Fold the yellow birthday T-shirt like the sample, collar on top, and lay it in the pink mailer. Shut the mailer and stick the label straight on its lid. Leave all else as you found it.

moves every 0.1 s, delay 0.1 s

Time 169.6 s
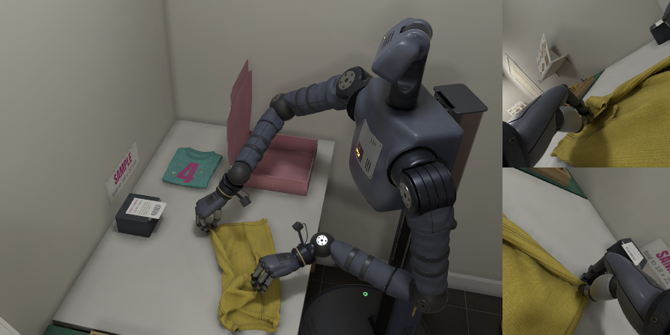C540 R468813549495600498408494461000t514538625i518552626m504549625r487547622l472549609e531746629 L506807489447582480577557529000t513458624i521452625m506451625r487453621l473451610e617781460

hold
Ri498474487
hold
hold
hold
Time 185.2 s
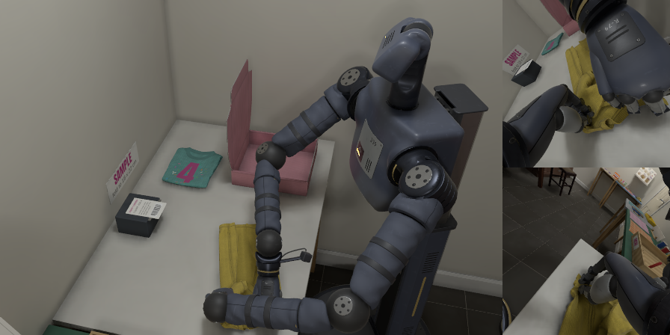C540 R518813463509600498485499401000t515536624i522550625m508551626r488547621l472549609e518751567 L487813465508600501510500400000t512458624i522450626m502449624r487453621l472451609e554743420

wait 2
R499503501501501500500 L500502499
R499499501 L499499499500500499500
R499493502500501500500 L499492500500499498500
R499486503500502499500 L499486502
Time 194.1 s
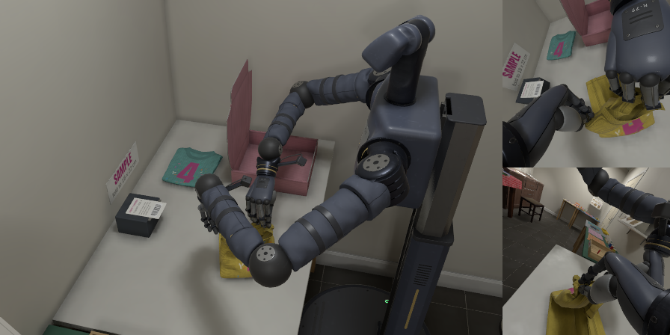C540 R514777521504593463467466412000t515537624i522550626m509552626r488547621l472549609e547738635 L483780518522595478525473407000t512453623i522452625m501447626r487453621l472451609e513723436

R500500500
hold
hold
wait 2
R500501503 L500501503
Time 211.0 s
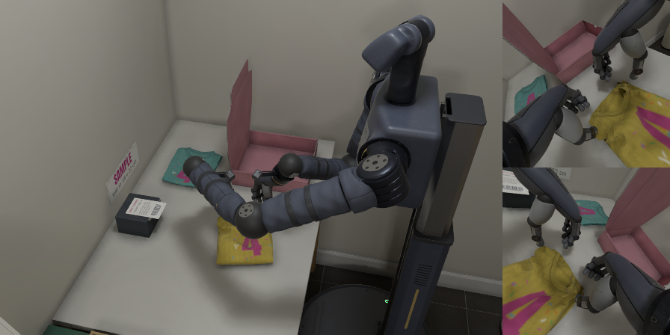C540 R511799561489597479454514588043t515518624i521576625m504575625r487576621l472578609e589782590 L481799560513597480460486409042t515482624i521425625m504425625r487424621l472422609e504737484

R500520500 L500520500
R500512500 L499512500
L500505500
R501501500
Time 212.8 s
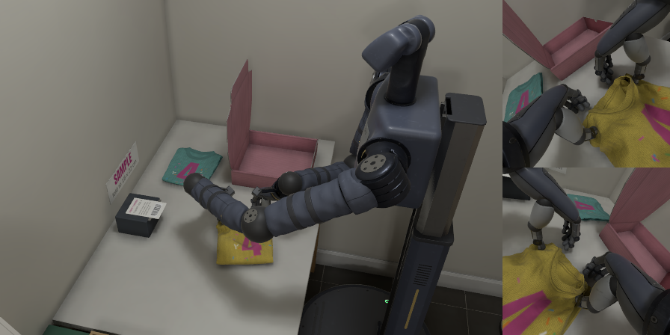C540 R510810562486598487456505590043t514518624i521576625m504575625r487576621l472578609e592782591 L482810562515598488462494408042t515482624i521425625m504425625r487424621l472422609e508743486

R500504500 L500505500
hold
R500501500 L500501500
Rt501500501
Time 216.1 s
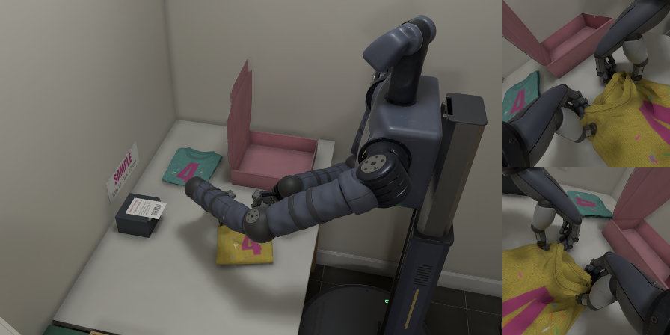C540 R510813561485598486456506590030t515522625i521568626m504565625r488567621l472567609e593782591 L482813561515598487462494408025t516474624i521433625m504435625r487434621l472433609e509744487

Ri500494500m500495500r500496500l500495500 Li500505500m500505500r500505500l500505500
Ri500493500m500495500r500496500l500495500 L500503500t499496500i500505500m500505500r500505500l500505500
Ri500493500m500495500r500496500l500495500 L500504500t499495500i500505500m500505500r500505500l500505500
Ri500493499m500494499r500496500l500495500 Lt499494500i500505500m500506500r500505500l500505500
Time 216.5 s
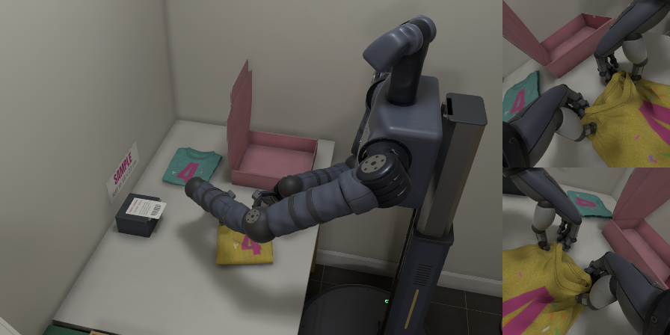C540 R510813561485598486456506590023t515522625i521559626m504559626r488562621l472560609e593782591 L482813561515598487462494408018t516473625i521439625m504441626r487440621l472440609e509744487

Ri500492499m500494499r500496500l500495500 Lt499498500i500505500m500506500r500505500l500505500
Ri500493499m500495500r500496500l500495500 Li500506500m500506500r500505500l500505500
Rm500496500r500496500l500495500 L500504501501500499500i500506500m500506499r500505500l500505500
R499505501t500502499i500495499m500495500r500496500l500495500 Li500506499m500507499r500505500l500505500
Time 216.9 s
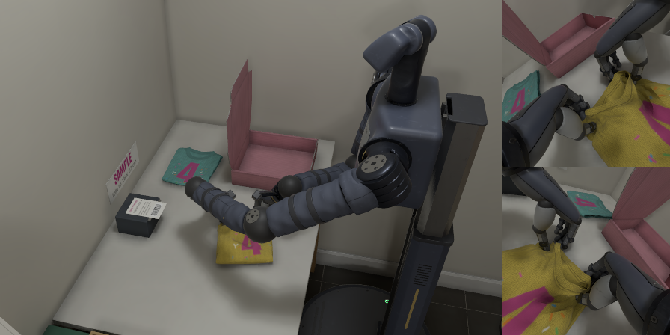C540 R510813561485598486456506590016t515521625i521551626m504553625r488557621l472554609e593782591 L482813562515598487462494408012t516473625i521445626m504447626r487447622l472446609e509744487

Ri500496499m500495500r500496500l501496500 L500503500i500507498r500505500l500504500
Rt500506499i500498499m500497500r500495500 Lt500488498m501502499r500504500
Rt501523496i499493497m500497498r500492500 L500504499t502472491i499512495m501505496
R500505501t503537488i498486493m501494495r500494500 Lt504459482i498518491m501509494
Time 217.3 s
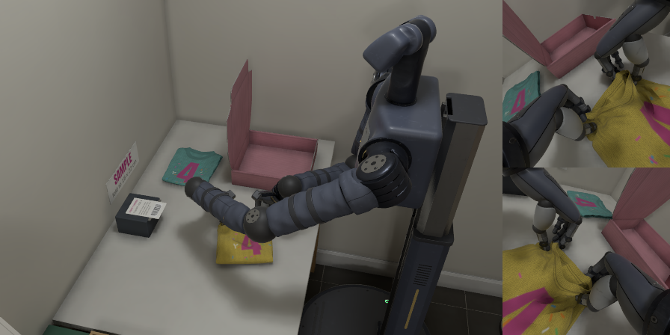C540 R510813561485598486456506590012t515522624i521548625m504549626r487552621l473549609e593782591 L482813562515598488462495408004t516471625i521451625m504452625r487452622l472451609e509744487

R500505501t505546480i497480490m501490494 L500504500t505458478i498521489m501510494
Ri497479489 Lt505460479
Rt504541480 Lt505460479i497523489m502510495
Rt504542479i496477487m500488494 L500504500t505460479i497524488m502511495
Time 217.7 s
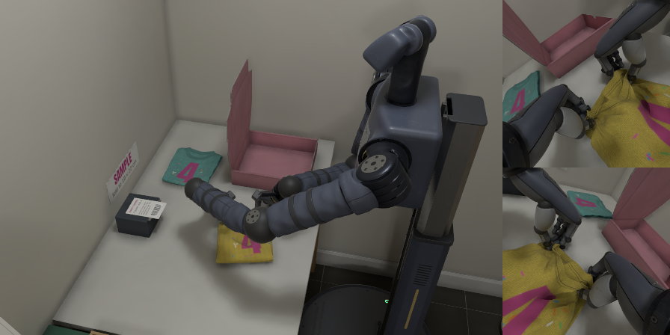C540 R510813561485598486456506590003t516530624i521548625m506548624r487547621l473549609e593782591 L482813561516598488462495408000t516465624i521449625m503454624r487453622l472451609e509744487

Lt505460479i497526487
hold
R500504501t504543479m502488494
Lt505459478
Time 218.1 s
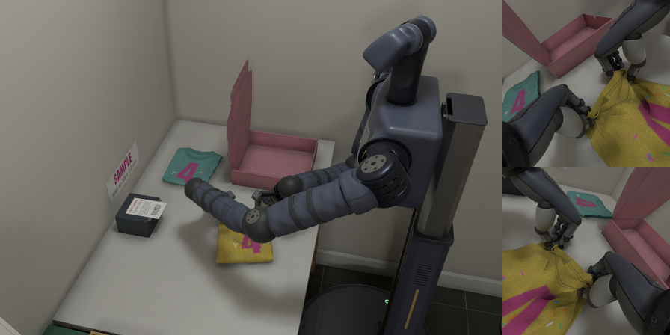C540 R510813561485598486456506590002t516531624i522549625m503547625r487547621l473549609e593782591 L482813562516598488462495408000t516465624i522450626m505454625r487453622l472451609e509745487

hold
R500505501i496476487
hold
Rt505543478
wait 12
R500503502 L500503500
R500501502 L500500500
R500497501502501500500 L501496499
R500492500 L500491499501500500500m500511493
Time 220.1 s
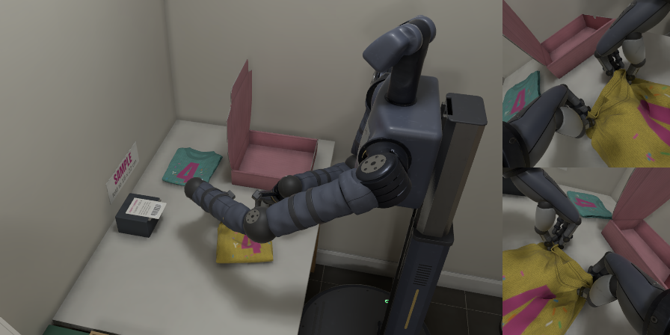C540 R510813562485598487456506590002t516532624i522550625m503547625r487547621l473549609e592782591 L482813562516598488462495408000t516465624i522450626m505454625r487453622l472451609e509744486

R500487500502499500500 L500485500502499500500
R500484500502498500500 L500482500502499500500
R500483501502498500500 L500482499502498500500
R501483501503497500500 L501483499503496500500
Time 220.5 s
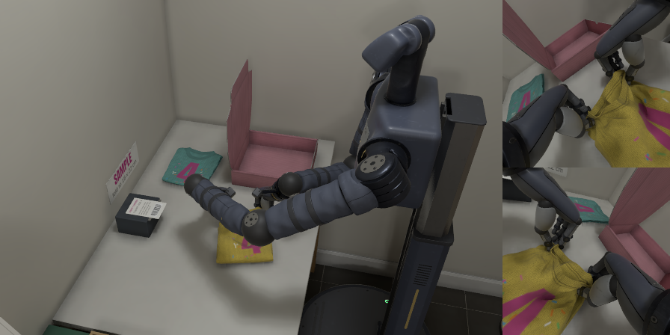C540 R510807562485598490455503589002t516532624i522550625m503547625r487547621l473549609e591782590 L482807561516598491463497407000t516465624i522450626m505454625r487453622l472451609e508743482

R501485502503497500500 L501485498503496500500
R501488502502497500500 L502488498502497500500
R501491502501498500500 L502492499502498500500
R501495501501499500500 L501495500
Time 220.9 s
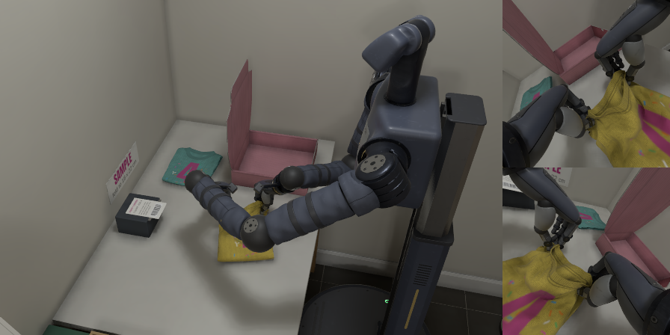C540 R510801562486599493451499587002t516532624i522550625m503547625r487547621l473549609e589782591 L483800561516599495468500405000t516465624i522450626m505454625r487453622l472451609e507743476

R500498501
hold
R500500500
L500500500
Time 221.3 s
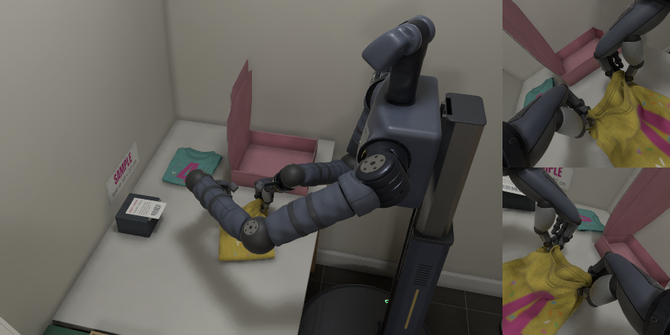C540 R510800563486599493451499587002t516532624i522550625m503547626r487547621l473549609e589782591 L483800561516599496468501405000t516465624i522450626m505454625r487453622l472451609e507742476

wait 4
R500498500e498498503 L500498500
R500493500e498492504 L500493500e499491500
R500485500e500484502 L500485500e499482500
R500477500e500479500 L500478500e499478499
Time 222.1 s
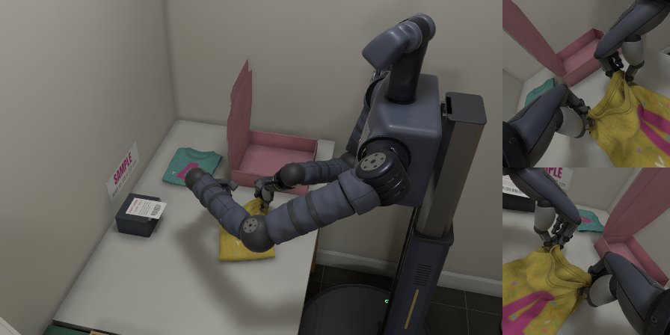C540 R510796563486599493451499587002t516532624i522550625m503547626r487547621l473549609e588778592 L483796561516599496468501405000t516465624i522450626m505454625r487453622l472451609e507738476

R501473500e499478499 L501473500e499477499
R500474500e499479499 L501474500e499478499
R500478500e500479500 L500478500e500479500
R500479500e500479500 L500480500e500479500
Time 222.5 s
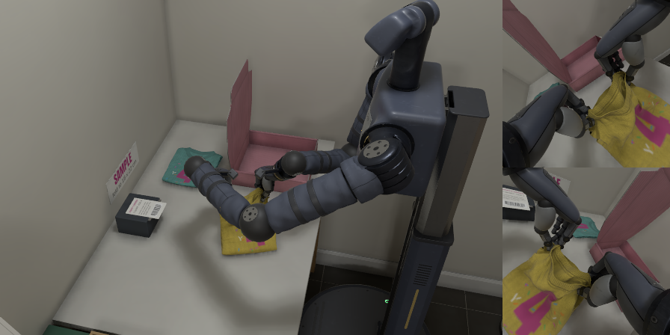C540 R510785563486599493451499587002t516532624i522550625m503547626r487547621l473549609e588769592 L483785561516599496468501405000t516465624i522450626m505454625r487453622l472451609e507729476

R500482500e501479501 L500482500e500480501
R500487500e503481501 L500487500e501483502
hold
hold
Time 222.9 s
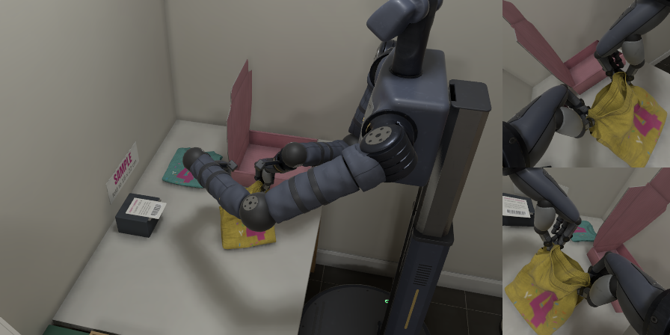C540 R510779563486599493451499587002t516532624i522550625m503547626r487547621l473549609e588761592 L483779561516599496468501405000t516465624i522450626m505454625r487453622l472451609e507722476

hold
hold
hold
hold
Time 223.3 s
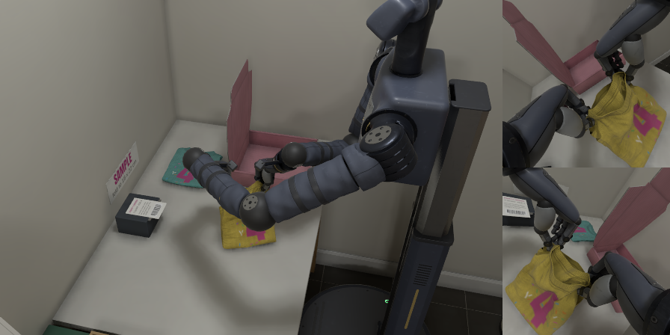C540 R510780563486599493451499587002t516532624i522550625m503547626r487547621l473549609e588762592 L483780561516599496468501405000t516465624i522450626m505454625r487453622l472451609e507722476

R501495501500498500500 L501495499500498500500
R502489501501496500500 L502489498501496500500
R503480502502493500500 L503480496503494500500
R503472504503490501500 L505472493504491501500
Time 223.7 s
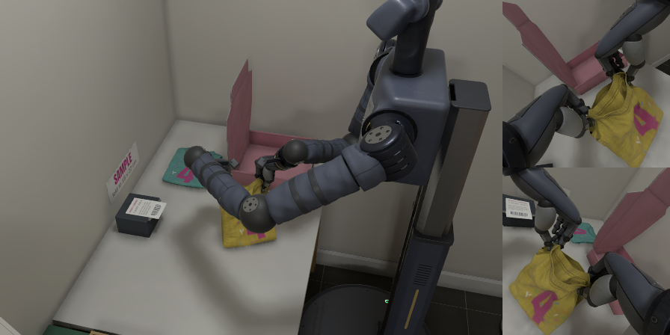C540 R511775563486599494446497584001t517532624i521550625m503547626r487547621l473549609e587761594 L483775560516599499474503404000t516465624i522450626m505454625r487453622l472451609e507721471

R504467505504488501500 L506467492504488501500
R505467506504487501500 L508466493505486501500
R505472507504486501500 L508471495505486501500t505459478
R504477508504485501500 L509478497503486501500
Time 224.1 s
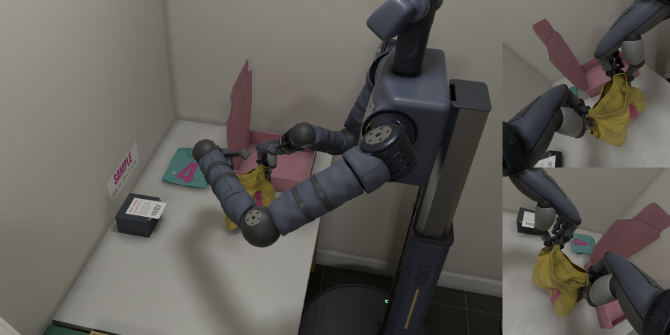C540 R513761566485599497430491571001t517533624i521550626m503547625r487547621l473549609e584760600 L486761557513599509493510401000t516465624i522450626m505454625r487453622l472451609e509719458

R504482509502485501500 L509482500502485500500e502492482
R503485511501485501500 L509484501502485500500
R503486512501485500500 L510486501501485500500
R503487513501486500500 L512488501501485500500
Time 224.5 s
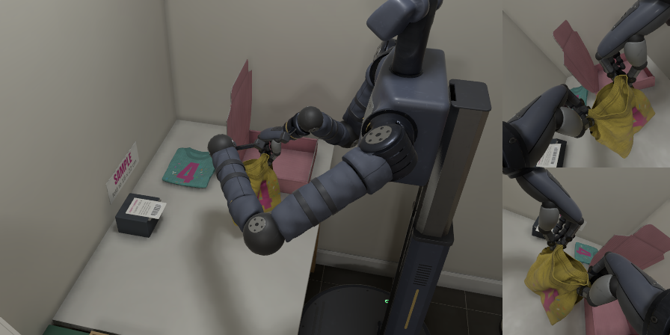C540 R514754570485599496416489553001t518533624i521550626m503547625r487547621l473549609e583758609 L490754558510599514515512402000t516465624i522450626m505453625r487453622l472451609e510716451

R503489514500486501500 L512489501501485501500
R502490514500485501500 L512490501501486501500
R502491514501485501500 L512491502500486500500
R502492514501485501500 L512492502500485500500
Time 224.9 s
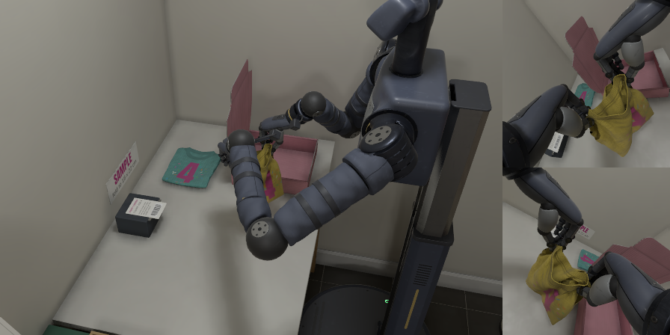C540 R515750576484599494407487533001t518533624i521550626m503547625r487547621l473549609e587755620 L495750558505598517536514408000t516464624i522450626m505453625r487453622l472451609e511717449

R502494514501485501500 L513494502501485501500
R501495514500485501500 L513495502501485501500
R501496513500485500500 L513496502501485500500
R501496512501485500500 L512497503501485500500
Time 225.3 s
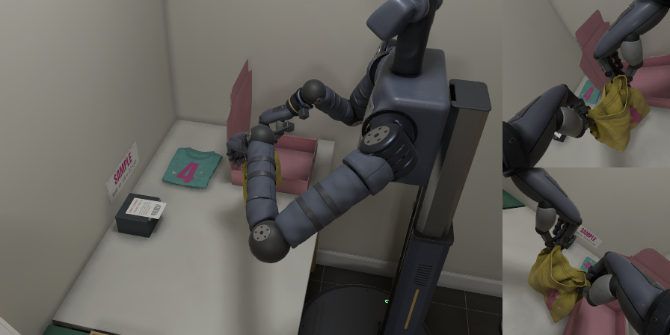C540 R516747582485599492402486511000t519534624i522551626m503547625r487547621l473549609e592750632 L501747559500598519556516418000t515464624i522450626m505453625r487453622l472451609e513722451

R500497512500485501500 L512498504500485501500
R499499512500485501500 L512498505500485501500
R499499512500486501500 L513498506500485500500
R499499512500486500500 L513498506499485500500e499510526
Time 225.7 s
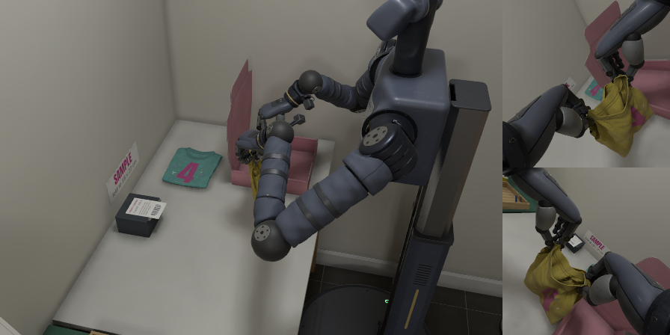C540 R516747587486598489402485488000t519534624i522551626m503547625r487547621l473549609e598744642 L506746561495598519573517433000t515464624i522450626m505453625r487453622l472451609e514728459

R499499511500485500500 L513499507499485500500e499510529
R498498511499485501500e509480522 L513499508500485501500e501511531
R498499511499485501500e508480520 L513499509500485501500e503511533
R499499511500485500500e506482516 L513499510500485500500e505510535
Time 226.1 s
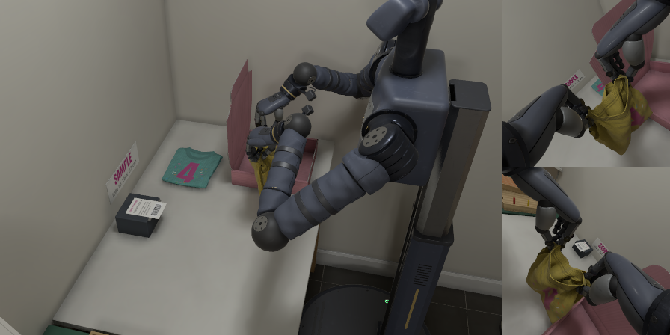C540 R515746592489598486407485466000t520535624i522551626m503546625r487547621l473549609e601736651 L511746565490598517586517452000t515464624i522450626m505453625r487453622l472451609e515733472

R499499510500485500500 L513500510499485500500
R497499510500485501500 L513499510499485501500
R497499510500487501500 L513499510500487500500e505503533
R498499508499489500500 L511499510500489500500t506460478e489484527
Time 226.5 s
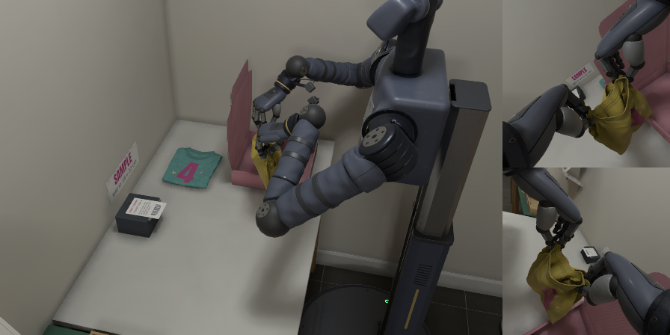C540 R514746597491598484417484447000t520535624i522552626m503546625r487547621l473549609e602730656 L517746569487598515594517472000t515464624i522450626m505452626r487453622l472451609e517736487

R499500505499492500500 L509499509500493500500e469455522
R498500502500495500500 L504500504500495500500e463440515
R499500501 L499501498499497500500e477458507
Le492484501
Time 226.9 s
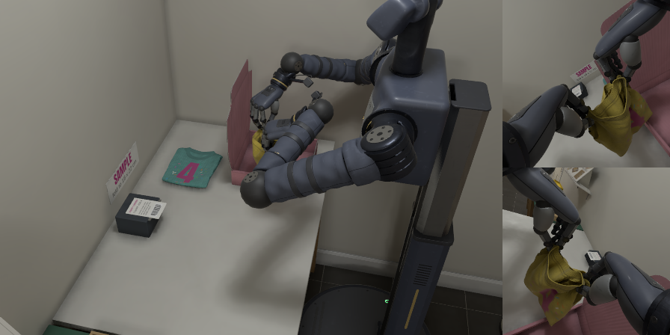C540 R513746598493598483422484440000t520535624i522552626m503546625r487547621l473549609e601728657 L519746571484598513596518480000t515464624i522450626m505452626r487453622l472451609e505717494

hold
hold
hold
hold
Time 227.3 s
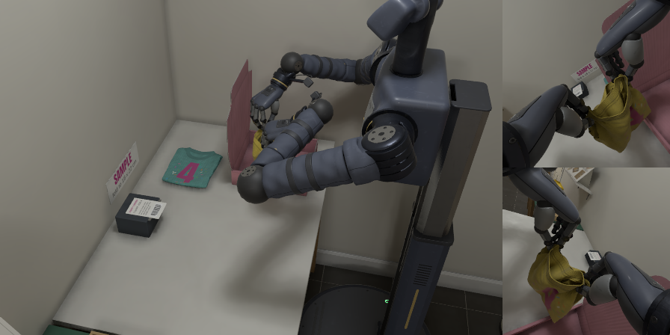C540 R514746598493598483422484440000t520535624i522552626m503546625r487547621l473549609e601728657 L519746571485598513596518480000t515464624i522450626m505452626r487453622l472451609e505716494

hold
hold
hold
hold
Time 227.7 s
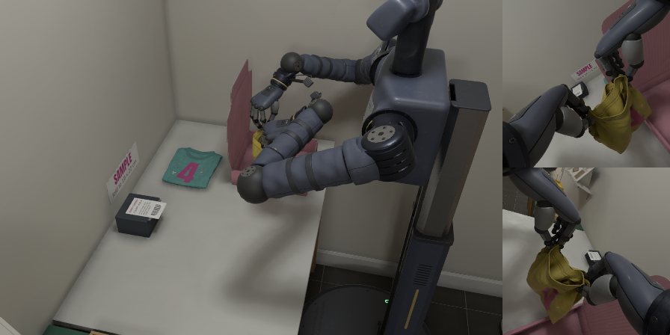C540 R514746598493598483422484440000t520535624i522552626m503546625r487547621l473549609e601728657 L519746571485598513596517480000t515464624i522450626m505452626r487453622l472451609e505716494

hold
hold
hold
hold
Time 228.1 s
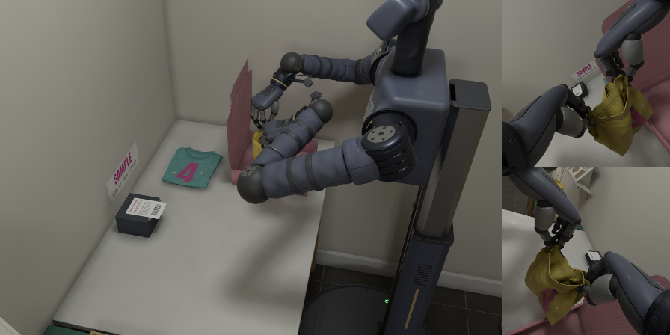C540 R514746598493598483422484440000t520535624i522552626m503546625r487547621l473549609e601728657 L519746571485598513596517480000t515464624i522450626m505452626r487453622l472451609e505716494

hold
hold
hold
hold
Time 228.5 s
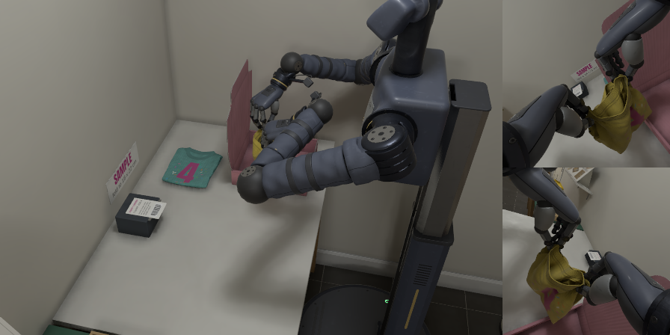C540 R514746598493598483422484440000t520535624i522552626m503546625r487547621l473549609e601728657 L519746571485598513596517480000t515464624i522450626m505452626r487453622l472451609e505716494

hold
R494499492504504498500 L498498493505499501500
R488497484508509497500 L495497486509499502500
R484496480509512496500 L493498482510499502500
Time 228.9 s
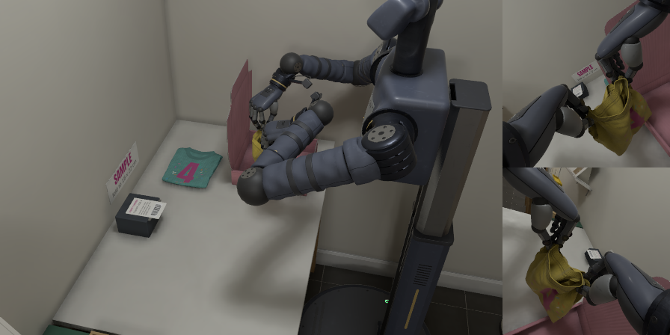C540 R511746595494599489418489444000t520535624i522551626m503546625r487547621l473549609e595730655 L518745569483597519596520482000t514464624i522450626m505452626r487453622l472451609e505717489

R485496481509512496500 L493498483510499502500
R491497489506507498500 L496499490506500501500
R498498497502503500500 L500499498502500500500
hold
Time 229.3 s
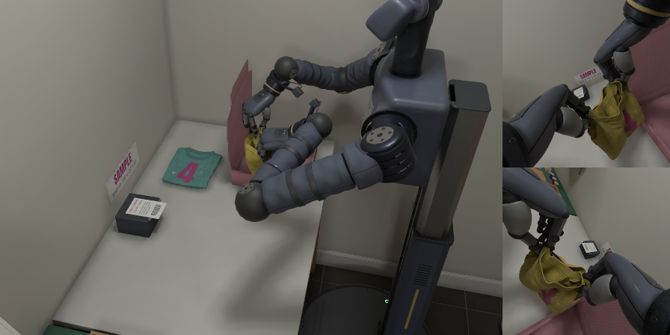C540 R507744590497600498411497454000t520535624i522552626m503546625r487547621l473549609e584732650 L516744564482594528596523485000t514464624i522450626m505452626r487453622l472451609e505718480

L501500502
hold
hold
L499500498
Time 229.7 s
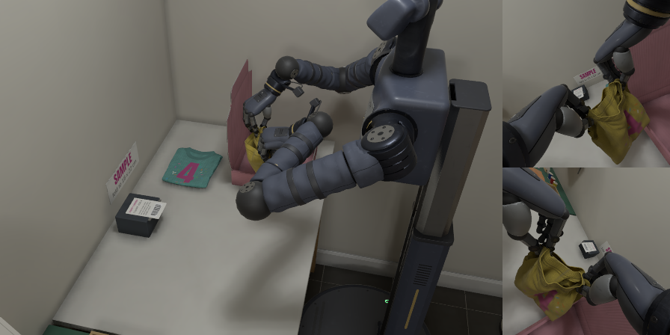C540 R507744591497600498411496454000t520535624i522552626m503546625r487547621l473549609e584733650 L516744564482594528596523485000t514464624i522450626m505452626r487453622l472451609e505718481

R500500499 L499500498
hold
L500500500
hold
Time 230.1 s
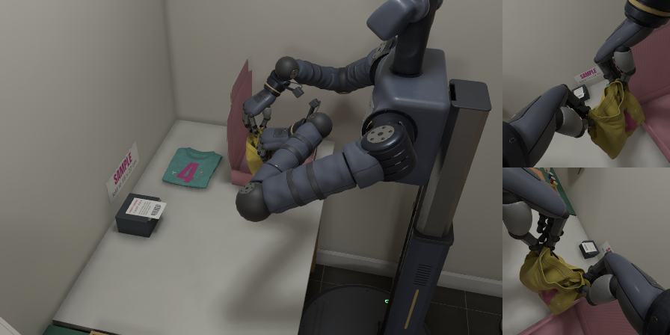C540 R507745590497600498411496454000t520535624i522552626m503546625r487547621l473549609e584733650 L515745564482594528596523485000t514464624i522450626m505452626r487453622l472451609e505718480

hold
hold
hold
hold
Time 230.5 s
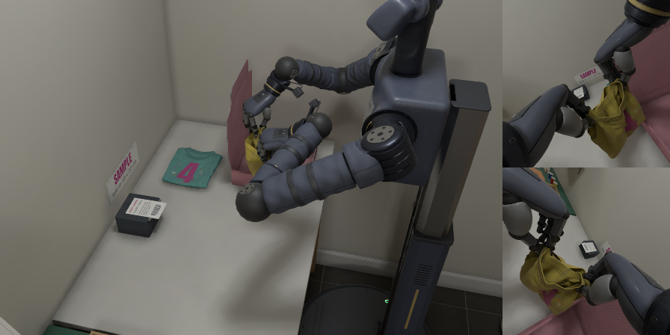C540 R507745590497600498411496454000t520535624i522552626m503546625r487547621l473549609e584733650 L515745564482594528596523485000t514464624i522450626m505452626r487453622l472451609e505718480

hold
hold
hold
hold
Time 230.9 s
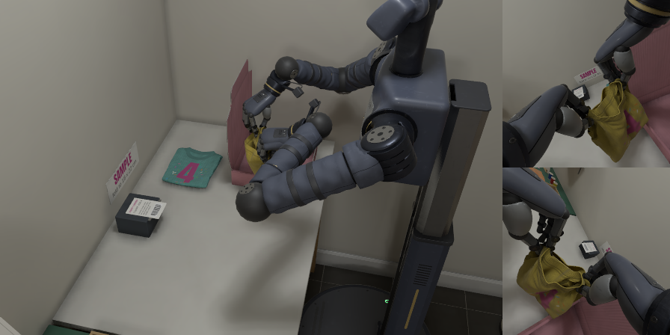C540 R507745590497600498411496454000t520535624i522552626m503546625r487547621l473549609e584733650 L515745564482594528596523485000t514464624i522450626m505452626r487453622l472451609e505718480

hold
hold
hold
hold
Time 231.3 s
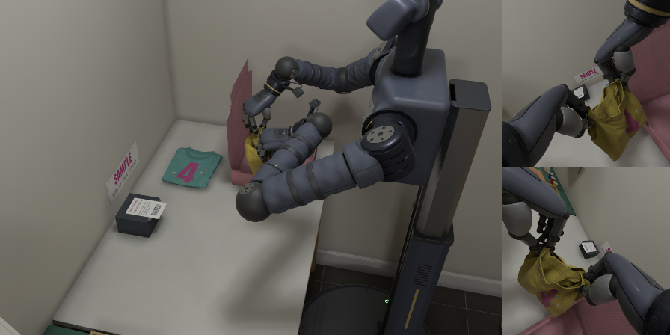C540 R507745590497600498411496454000t520535624i522552626m503546625r487547621l473549609e584733650 L515745564482594528596523485000t514464624i522450626m505452626r487453622l472451609e505718480

hold
hold
hold
hold
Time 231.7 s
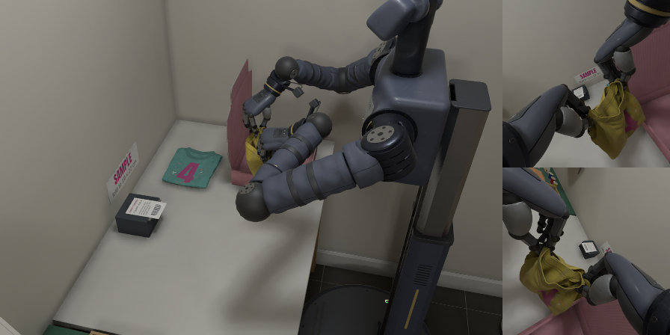C540 R507745590497600498411496454000t520535624i522552626m503546625r487547621l473549609e584733650 L515745564482594528596523485000t514464624i522450626m505452626r487453622l472451609e505718480

hold
hold
hold
hold
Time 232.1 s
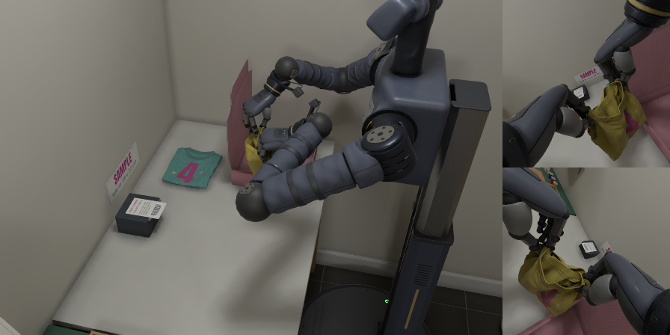C540 R507745590497600498411496454000t520535624i522552626m503546625r487547621l473549609e584733650 L515745564482594528596523485000t514464624i522450626m505452626r487453622l472451609e505718480

hold
hold
hold
hold
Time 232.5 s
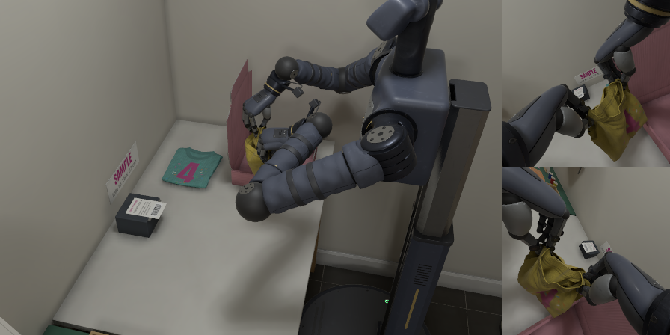C540 R507745590497600498411496454000t520535624i522552626m503546625r487547621l473549609e584733650 L515745564482594528596523485000t514464624i522450626m505452626r487453622l472451609e505718480

hold
hold
hold
B500500496
B500500485
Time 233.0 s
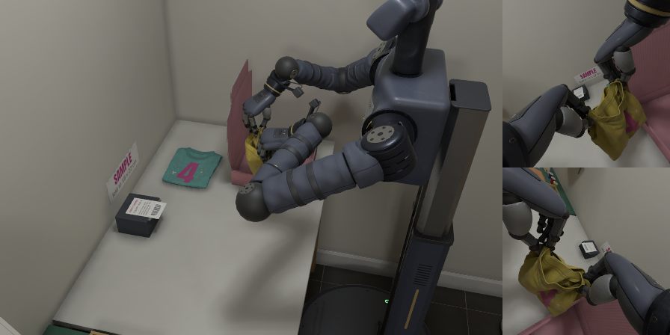C540 R507745590497600498411496454000t520535624i522552626m503546625r487547621l473549609e584733650 L515745564482594528596523485000t514464624i522450626m505452626r487453622l472451609e505718480

B500500471
R501500502 L501500502 B500500458
B500500447
B500500438
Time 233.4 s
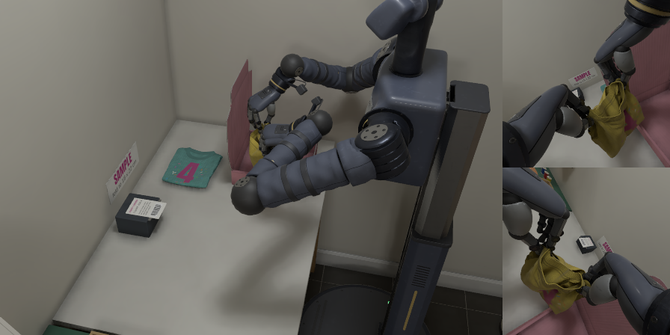C540 R513745600497600499407496463000t520535624i522552626m503546625r487547621l473549609e599733652 L519745573485594530594523475000t514464624i522450626m505452626r487453622l472451609e499718493

B500500432
R501499500 B500500428
B500500426
B500500426
